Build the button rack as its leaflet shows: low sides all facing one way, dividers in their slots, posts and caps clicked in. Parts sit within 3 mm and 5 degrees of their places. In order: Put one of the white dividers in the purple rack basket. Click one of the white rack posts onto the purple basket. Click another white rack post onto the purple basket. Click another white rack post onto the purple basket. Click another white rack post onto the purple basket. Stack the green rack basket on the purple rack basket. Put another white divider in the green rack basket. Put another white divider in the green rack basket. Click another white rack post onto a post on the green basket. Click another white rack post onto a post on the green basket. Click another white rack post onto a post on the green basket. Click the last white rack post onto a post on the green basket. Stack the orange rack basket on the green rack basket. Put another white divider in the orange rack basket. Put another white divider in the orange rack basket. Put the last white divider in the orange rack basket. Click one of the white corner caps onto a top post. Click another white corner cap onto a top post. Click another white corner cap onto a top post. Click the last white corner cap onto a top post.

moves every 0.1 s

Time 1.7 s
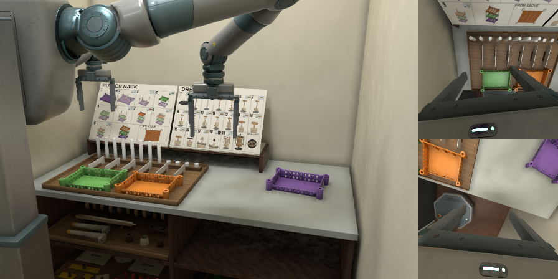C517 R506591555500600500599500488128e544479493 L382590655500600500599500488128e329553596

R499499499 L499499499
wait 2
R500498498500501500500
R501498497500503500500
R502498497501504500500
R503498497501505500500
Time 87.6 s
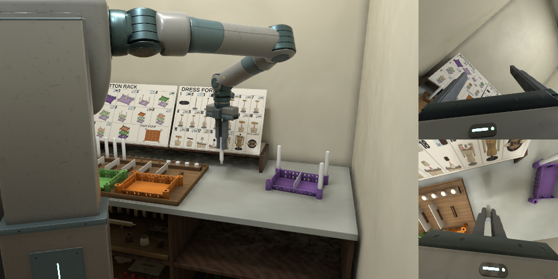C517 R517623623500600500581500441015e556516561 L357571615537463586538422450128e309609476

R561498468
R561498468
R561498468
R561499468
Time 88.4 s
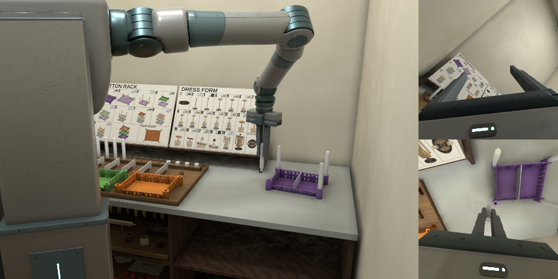C517 R554624605500600500581500441015e563504540 L357571615537463586538422450128e309609476

R525509486
R516506491
R508503494
hold
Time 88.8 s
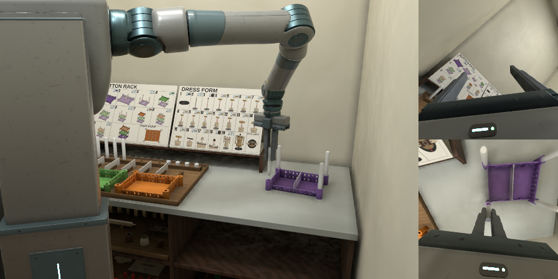C517 R561627602500600500581500441015e563503538 L357571615537463586538422450128e309609477

hold
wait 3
R498499499
hold
R498498499
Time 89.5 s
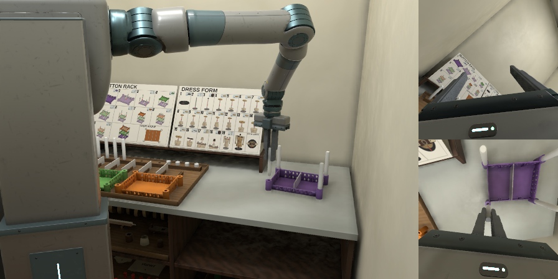C517 R561627602500600500581500441015e563503538 L357571615537463586538422450128e309609476

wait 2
R499499499
hold
R499500499
R499505500
R499511500
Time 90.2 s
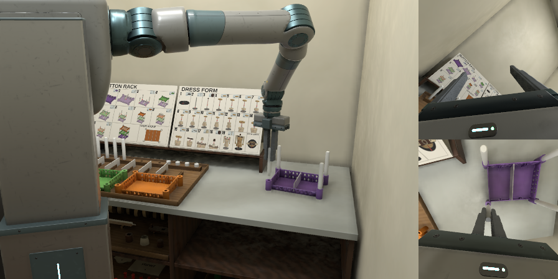C517 R561628602500600500581500441015e563503539 L357571615537463586538422450128e309609476

R499513500
R499513499
R500512499
R499513499
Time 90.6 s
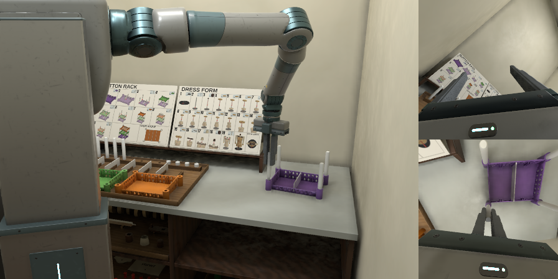C517 R561633602500600500581500441015e563506541 L357571615537463586538422450128e309609477

R499514499
R499514499
R500511499
R499510499
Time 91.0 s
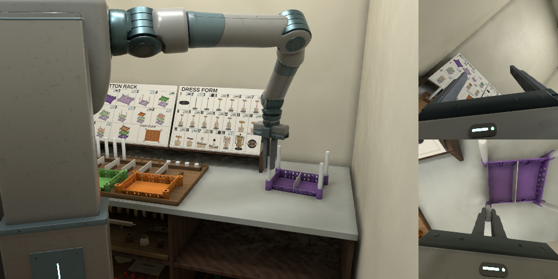C517 R561636602500600500581500441015e562507543 L357571615537463585538422450128e309609476

hold
hold
R499503499
R499497499
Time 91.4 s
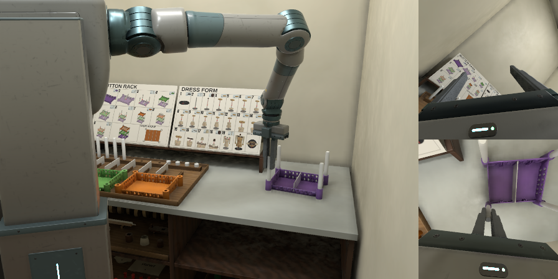C517 R561636602500600500581500441015e562507544 L357571615537463586538422450128e309609477

R499494499
R499493499
hold
hold
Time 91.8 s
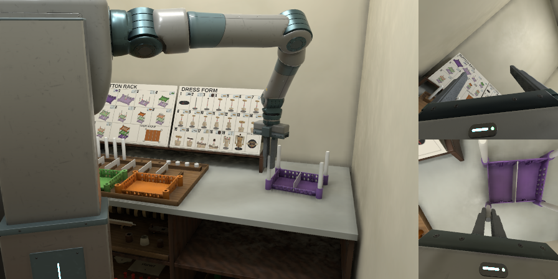C517 R560635602499600499581500441015e562507543 L357571615537463586538422450128e309609477

hold
hold
hold
R500501499
R500504499501500499515
